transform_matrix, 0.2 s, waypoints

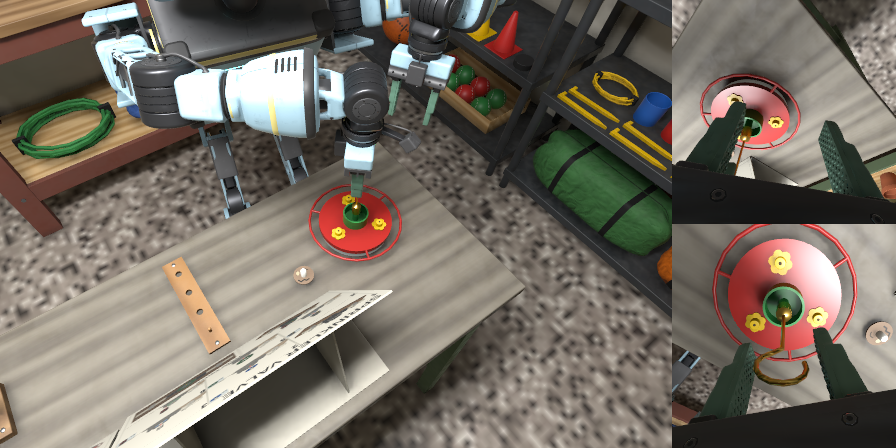R 514 94 169, -1 1 -100, 87 -50 -2, 48. L 426 245 210, 18 -18 -97, 71 70 0, 62. Base. Camera 1002 -168 833, -51 23 -83, 39 92 1
right matrix: 0.498 0.867 -0.012 0.514 0.867 -0.498 0.010 0.094 0.003 -0.016 -1.000 0.169; gripper: 0.048
left matrix: -0.677 0.714 0.175 0.426 0.692 0.700 -0.179 0.245 -0.251 0.000 -0.968 0.210; gripper: 0.062
base: 0.000 0.000 0.000

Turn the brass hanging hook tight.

right matrix: 0.046 0.999 -0.006 0.514 0.999 -0.046 0.007 0.094 0.006 -0.007 -1.000 0.168; gripper: 0.026
left matrix: -0.678 0.714 0.175 0.426 0.692 0.700 -0.179 0.246 -0.251 0.000 -0.968 0.210
